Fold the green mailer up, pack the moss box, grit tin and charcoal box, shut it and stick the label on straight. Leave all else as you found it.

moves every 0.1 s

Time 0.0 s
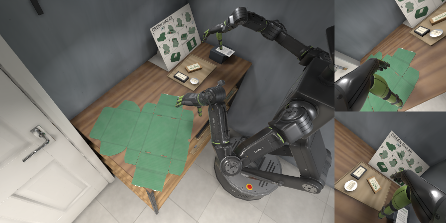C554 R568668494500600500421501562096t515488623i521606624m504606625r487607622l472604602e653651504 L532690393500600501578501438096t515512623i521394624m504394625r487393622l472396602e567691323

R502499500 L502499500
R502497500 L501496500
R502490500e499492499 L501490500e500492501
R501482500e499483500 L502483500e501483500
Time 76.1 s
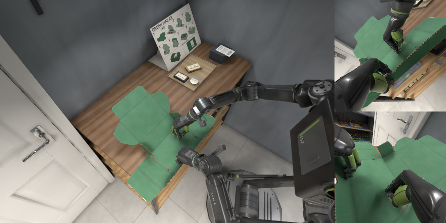C554 R519722369498595470400498498000t511542620i521549625m503550624r488547619l473553609e612684417 L527713337497600504566505425000t516457622i521443624m504444623r488445622l472443609e562683243

L502500502t502478489i499515494m500504498r500501500l500501500e520529517
L502500503t502477488i500516493m500505498e521527519
Lt503476487i500517493l500501500e523526522
L503499504t503475487i499518493e523524525
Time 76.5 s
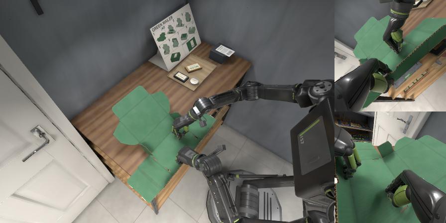C554 R519722369498596470400498498000t511542620i521549625m503550623r488547619l473553609e612684417 L526713337497600505566505425000t516456622i522443624m504444623r488446622l472444609e571695251

L503499504500501501500t503474486i498519492m500506498r500501500l500501500e524523527
L503499504t503473485e521518525
Rt499500499 L503500504499501500500t503471484i497520491m501506498r500501500l500501500e511509515
Rm499503502 L503500504t501469482e503502506
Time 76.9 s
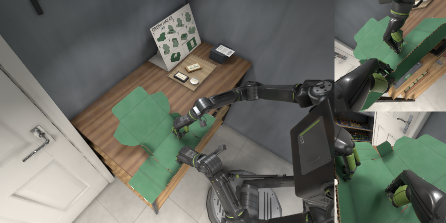C554 R519722369498596471400498498000t511541620i521549625m503549623r488547619l473553609e612684417 L526713336496600504566505425000t518457622i524443625m504446623r488447622l472445609e579702260

Rt499500499 Lt501469482i495521490
Rt499500500 Lt504469482i501522490m500508497r500501500l500501500
Rm500504503 Lt504470483
R507515499 L503500501t503467480i497524488m500508496
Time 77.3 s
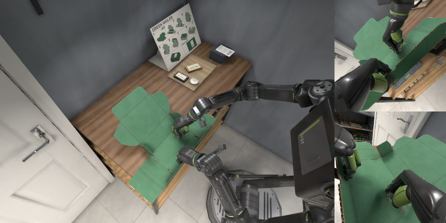C554 R519723369499596470400498498000t511541619i521549625m503549623r488546618l473553609e612684417 L526713337496600504566505425000t518456622i523443625m504446624r488447622l472446609e579702260

R508514498 L505500501t502466479 B502499500
R510515496m499504503 L506500499 B504498500
R512515494 L506500497i499525488r501506497 B507497500
R513515493 L508500495 B509495500
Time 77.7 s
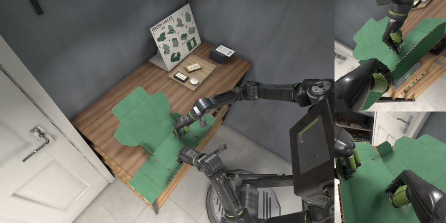C554 R519722369498596470400498498000t511541620i521549625m503550623r488547619l473553609e612684418 L527713337496600504566505425000t517455622i520443625m504445624r488448622l472446609e579703260

R514515491 L509500494 B510494500
R515515491 L511500493500501499500 B511494500
R517515490 L513500492 B512494500
R517515489 L513500491 B513493500
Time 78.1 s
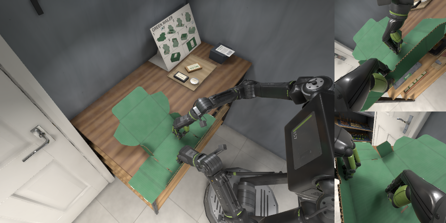C554 R519722369498596470400498498000t511541620i521549625m503549623r488547619l473553609e610686422 L527713337497600504566505425000t517455622i521443625m504445624r488448621l472446609e577704260

R518515489 L513500491i498525487m501509495r500504499 B514493500
R518515489 L513500492 B514493500
R517515489 L513500492r500502499 B513493500
R516515490 L512500492r500499500 B512493500
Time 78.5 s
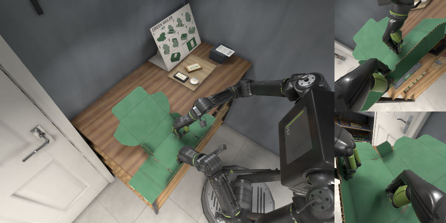C554 R519722369498595470400498498000t511541620i521549625m503549623r488546619l473553609e607688426 L526713337496600504566505425000t517456622i522443625m504446624r487449622l472446609e576705260

R516515491 L512500493 B511494500
R514515493t500500499 L511500495r501502499 B509495500
R513515494 L509500496 B508496500
R512515495 L508500498 B506497500
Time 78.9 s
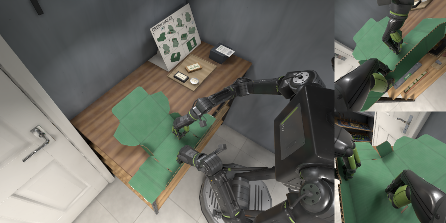C554 R519722369498595470400498498000t511540619i521549625m503549623r488546619l473553609e605689429 L526713336496600504566505425000t517455622i522443625m504445624r488448622l472446609e575706260

R510515497t499500500i500499500 L506500500t502467479r500504499 B504498500
L504500501
Li498525487r500502499
R507514500 Lr500498500
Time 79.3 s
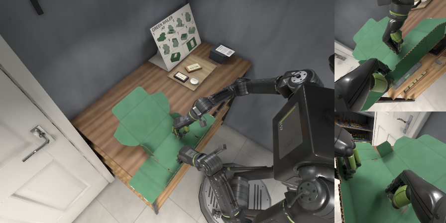C554 R519722369499595470400498498000t511540619i521548625m503549623r488546618l473553609e604690430 L526713336496600504566505425000t517456622i521443625m504446624r487448622l472446609e575706260

hold
Lr501502499
R506514500t499501500 Lr501506497
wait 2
R506500500498505496500 L501499501500500500500
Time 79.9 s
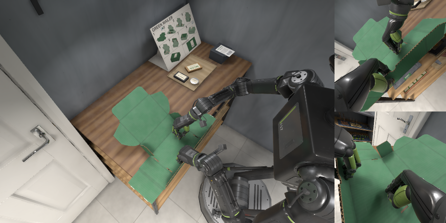C554 R520722369499595470400499499000t511540619i521548625m503550624r488548619l473553609e604690430 L527713337497600504566505425000t517455622i520443625m504445624r487448621l472446609e575706260

R507486501498508496500 Li499526487r501503499
R508472502498507498500t500507498i500496499m500499500
R509461503498505499500t504523490i499488494m501494496
R513458504499503499500t506534481i498480489m502489494 Lt501469482i499524488m501508496
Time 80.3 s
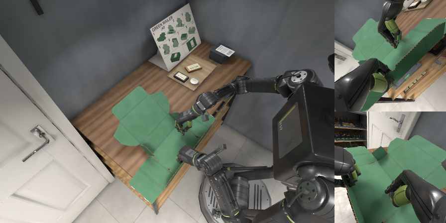C554 R523710370500595468400502508000t510547618i521541622m502553625r487551622l473553609e603688431 L527713337497600504566505425000t517455622i521443625m504445624r488448621l472446609e575706260

R516456505t501489503i500506502m501499500 Lt499476487i499521490m501506497r500502499
R518455506t501487504 Lt499477489i499520491m500505498
R521458508501499500500t501482504i502518505m500505499r500509500l500507500 L500499499
R525474520504494500500t501475503i502529504m500520502r500520500l500518500 L496498499t499477488r500501500
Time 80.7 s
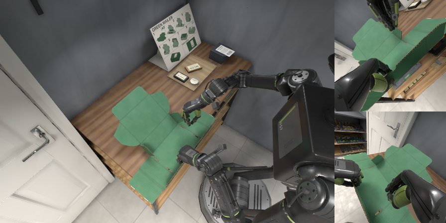C554 R531692374499595469400502508005t510535621i521553626m503556625r487556622l472557610e602682436 L526713337497600504566505425000t517456623i523443625m504446624r488449621l472446609e575706260

R528491532508488501500t501470501i500530501m500529500r500531500l499525501 L492497499t499472484i497522489m501506496
R531499538510486501500t502469501i499532500m501535499r500534500l499533498e537480533 L491496500500499500500t500469481i496524488m501508496r500502499
R532500539510486501500t502467500i499536498m501529500r501530501l498529495 L493496502500498500500t500470482i497523488m501507496r500502499
R531499538510486501500t502477499m501524499r500521499l501519494 L497498508500493500500t499475486i498521490m500506497
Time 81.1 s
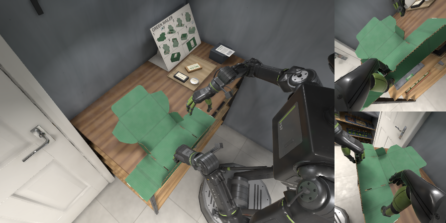C554 R544692391502599484401500487089t512495623i521599626m504597627r488597623l470596607e616673449 L523712337497600504568505427000t517456622i521444625m505445624r487447622l472446609e573705261

R531500537510486501500t502487499r500511499l502511495 L501499514500488501500t500471484i498523489m500507497r501503499
R531500537510486501500r500507499l501506496 L503499515500486501500t501468480i499524487m500509495r501504498
R529500535509487501500t501499501l500504498 L503499512500486501500t502466479i500525487
R518499521506492500500 L502499511499486500500t501472484i499522489m500508496r500504499
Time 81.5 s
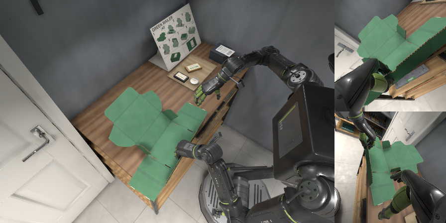C554 R557692407502600498405501468096t514486622i521604625m504606625r488606622l472604602e637661458 L523712344495600503582506442000t516456622i521444625m505445624r487446622l472446609e574707270

L502499511500486500500t500475486i499520490m500507497r500503499e497500518
Rt501501500 L500500511500486500500t501471483i499522489m500508496r501504498e492497513
Rt501501500 L500501509500486500500t501472484i500521489r501504499e490496511
L501501507500489501500t502471483i501522489r501504498e492496508
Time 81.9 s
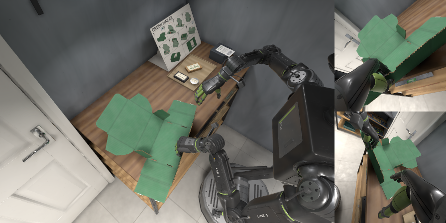C554 R557692408503600499405502468096t515488623i521604625m504606625r488607622l472605602e639659459 L523712349495600502592505460000t515456622i519444624m504445624r487446622l472446609e571706276

L501503504500494501500t501472484i500521490e495497503
R502498499 L501502501500497500500t501474487i500519491m501507497r501503499e497498501
Lt501470483i499522489m501508496r501504499
Lt499475487i496518491m501506497r500503499
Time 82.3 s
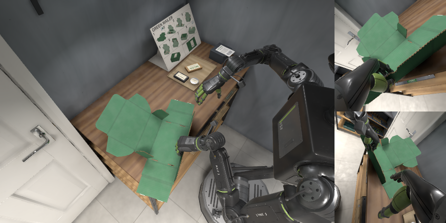C554 R557692408503600499405502468096t515488623i521604625m504606625r488607622l472605602e639659459 L524713350495600502593506464000t517457623i524445625m504445624r488447622l472446609e570705277

Lt499471484i494520490
Lt499473485i497519490
Lt499475487i497518491m500505498r500502499
Lt500473486i499519491m500506497r501503499
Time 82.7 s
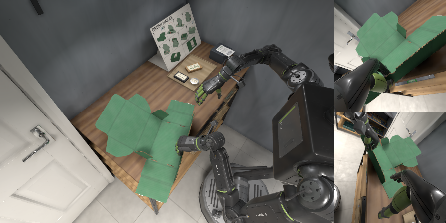C554 R557692408503600499405502468096t515488623i521604625m504606625r488607622l472605602e639659459 L524713350495600502593506464000t513457622i516445624m504445624r487446622l472446609e570705277

R500500498 L500499497t503470483i502521490m500508496
Lt505466480i503522489m500509496r501504498
Lt505465478i502524488m500509495r501505498
Lt503470483i499521490m501507496r500504498
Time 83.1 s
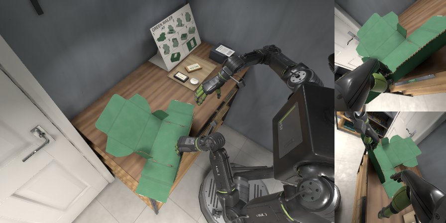C554 R557692408503600499405502468096t515488623i521604625m504606625r488607622l472605602e639659459 L523713349495600502593506464000t515457622i520445624m504445624r488446622l472446609e570705277

Lt502475487i499518492m501506497r500503499
Lt502473486i499519491
Lt502475487i500518491
hold
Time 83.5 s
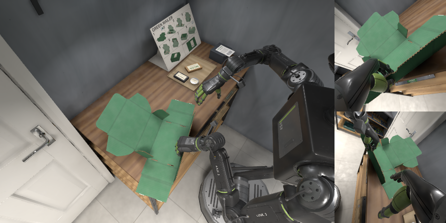C554 R557692408503600499405502468096t515488623i521604625m504606625r488607622l472605602e639659459 L523713349495600502593506464000t518458623i527446624m505446624r487447622l472446609e570706277

Lt500470483i494519490r500502499
Lt500467481i492519490
Lt500469483r501503499
Lt503469482m500507497r501505498
Lt503468482
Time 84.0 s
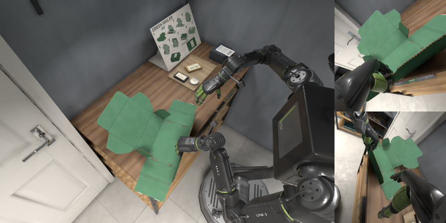C554 R557692408503600499405502468096t515488623i521604625m504606625r488607622l472605602e639659459 L523713349495600502593506464000t515457623i522445624m504445624r487446623l472446609e570706277

Lt502474487i497517492m500505498r501504499
hold
Lt503472485i500518491m501506497
L501501499t505468482i503519491m501508496r501503499
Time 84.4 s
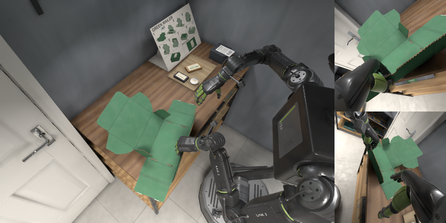C554 R557692408503600499405502468096t515488623i521604625m504606625r488607622l472605602e639659459 L523713349495600502593506464000t514457623i517445624m504445624r487446623l472446609e570705277

L501504499t505465479i503521490
L501506499t505463477i501522489m500509496
L501509499i498523488r500504498
R500499499 L500511499
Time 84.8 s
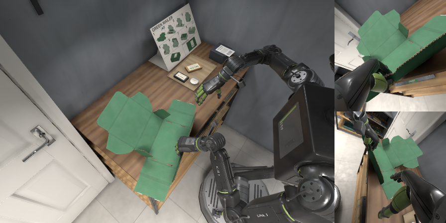C554 R557692408503600499405502468096t515488623i521604625m504606625r488607622l472605602e639659459 L523714349493600502593507464000t515457623i520446624m504445624r487446622l472446609e571706276

L499512499
L497512500t506464478i499519491r501507497
L496513500
hold
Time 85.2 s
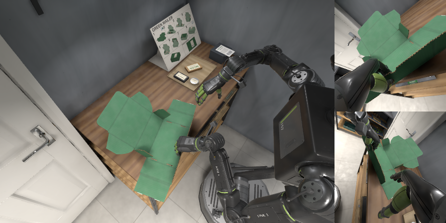C554 R558692407503600499405502468096t515488623i521604625m504606625r488607622l472605602e639659459 L522714350493600503593508464000t515457623i520446624m504446624r487446622l472446609e570706277

L498513499
hold
Ll501502499
hold
L500514498
hold
Ri499502499m500493500r500499500
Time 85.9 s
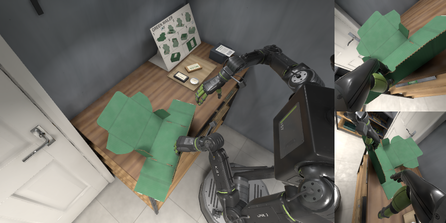C554 R558692407503600499405502468096t515488623i521604625m504606625r488607622l472605602e639659459 L522714350493600503593508464000t515457622i520445624m504446624r487446622l472446609e570705277

Ri497502499m500467494r500480501l501492504
Ri495502499m501445473r501448487l503464506
Rm502451457r502438457l507439486
Rm502474462r502460448l506447457
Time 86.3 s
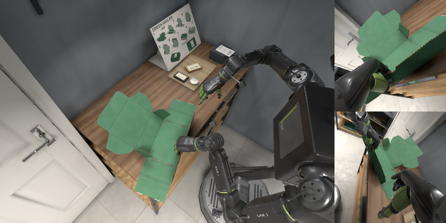C554 R558692407503600499405502468075t515488623i516605624m505551598r489552605l475564606e639659459 L522714350493600503593507463000t515457622i520445624m504446624r487446622l472446609e570705277

Rr501488463l503475454
Rm500497492r501499488l500498476
Rm500500494r500500498l500501495
Rm500500496r500500498l501500498
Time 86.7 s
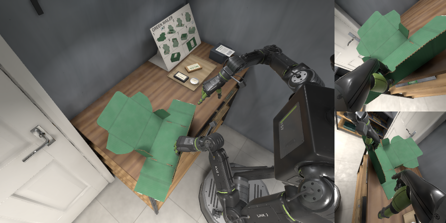C554 R558692407503600499405502468072t515488623i516605624m506543576r490540570l478539563e639659459 L522714350493600503593507463000t515457622i520445624m504446624r487446622l472446609e570705277

Rr500501496l501500497
Rr500500498l501500498
Rr500500499l500500498
Rl500500499
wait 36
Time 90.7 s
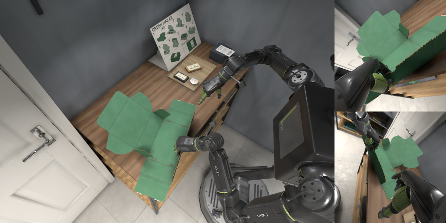C554 R558692407503600499405502468072t515488623i516605624m506543574r490540566l479539560e638659459 L522714350493600503593507463000t515457622i520445624m504446624r487446622l472446609e570705277

R500499496500492501500
R500500493501486502500
R500511495501488502500
R499523497500493501500
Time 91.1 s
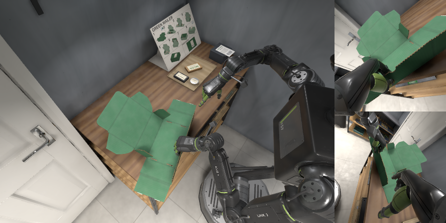C554 R558693406500600500411500454072t515488623i516606624m506543574r490540566l479539560e639660459 L522714350493600503593508463000t515457622i520445624m504446624r487446622l472446609e570705277

R498532499
R495535500
R490530502
R484521504
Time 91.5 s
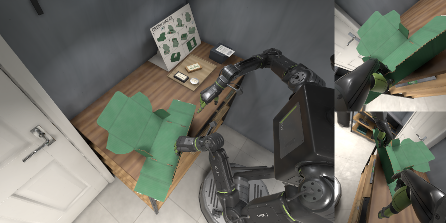C554 R556707406500600500412500452072t515488623i516606624m506543574r490540566l479539560e641664457 L522714350493600503593508463000t515457622i520445624m504445624r487446622l472446609e570705276

R478513505
R473506505
R472502502i499500500
R472500497
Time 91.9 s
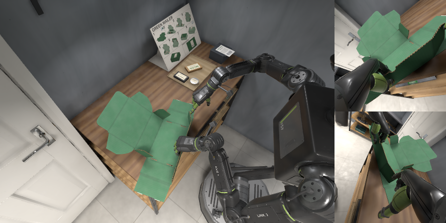C554 R546711408500600499412500452071t515488623i516604624m506543574r490540566l479539560e633670454 L522714350493600503593508463000t515457622i520445624m504445624r487446622l472446609e570705276

R472499492i499502499
R473499488
R476499483i499503499
R480499479i499504498
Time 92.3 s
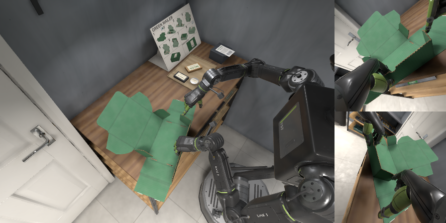C554 R535711403500600500412500452070t515488623i515603625m506543574r490540566l479539560e621675449 L522714350493600503593508463000t515457622i520445624m504445624r487446622l472446609e570705277

R485500475i499505498
R490500473i500504498
R497500472
R502499472i501502499
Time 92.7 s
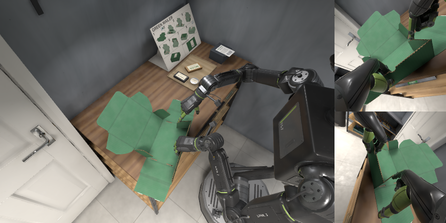C554 R531711392500600500412500453072t515488623i514606623m506543574r490540566l479539560e613679444 L522714350493600503593507463000t515457622i520445624m504446624r487446622l472446609e570705277

R506500475
R510500479
R512500481i501500500
R511500483i502500500
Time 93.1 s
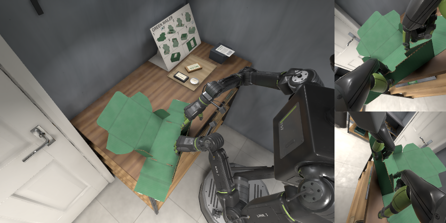C554 R536711382500600500412500453073t515488623i514608622m506543574r490540566l479539560e612682441 L522714350493600503593507463000t515457622i520445624m504445624r487446622l472446609e570705277

R507500490i502498501
R501501498i501496501
R492500508i501494502
R486500517i500493502
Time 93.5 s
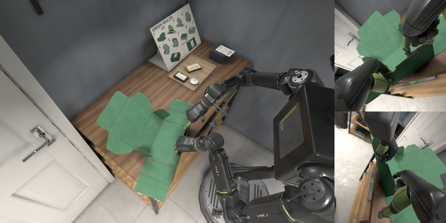C554 R536711381500600500412500452071t515488623i516604623m506543574r490540566l479539560e612682441 L522714350493600503593508463000t515457622i520445624m504445624r487446622l472446609e570705277

R485500521i500493502
R487500522i500493502
R491499522i500494502
R495499520i500502500
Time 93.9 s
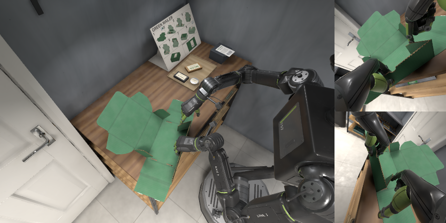C554 R531711391500600500412500453067t515488623i516596626m506543574r490540566l479539560e613680443 L522714350493600503593508463000t515457622i520445624m504446624r487446622l472446609e570705277

R499500516i499508498
R501500514i499509498
R502500512
R503499512i500502499
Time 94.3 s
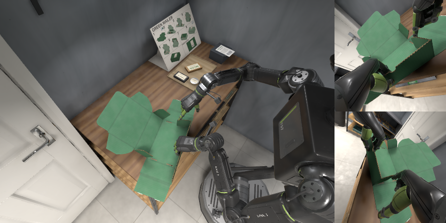C554 R532711397500600500412500453072t515488623i515605624m506543574r490540566l479539560e616678446 L522714350493600503593508463000t515457622i520445624m504445624r487446622l472446609e570705277

R504496512
R504490512
R504481511
R504473511
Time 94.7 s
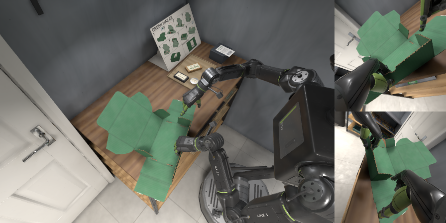C554 R534706403500600500412500453070t515488623i515601625m506543574r490540566l479539560e619674449 L522714350493600503593508463000t515457622i520445624m504446624r487446622l472446609e570705277

R503466510
R503462510
R503459509
R502459508
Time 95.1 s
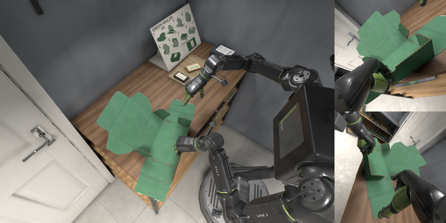C554 R536690408500600500412500453070t515488623i515601625m506543574r490540566l479539560e618667453 L522714350493600503593508463000t515457622i520445624m504445624r487446622l472446609e570705277

R501474504
R500492501
hold
hold
R498500499
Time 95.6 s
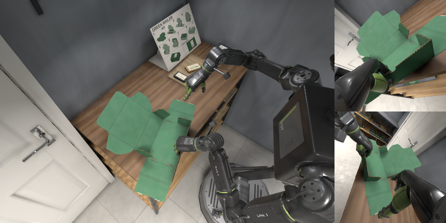C554 R536683409500600500412500453070t515488623i515601625m506543574r490540566l479539560e617665454 L522714350493600503593508463000t515457622i520445624m504445624r487446622l472446609e570705277

hold
R497500499
R496500499
hold
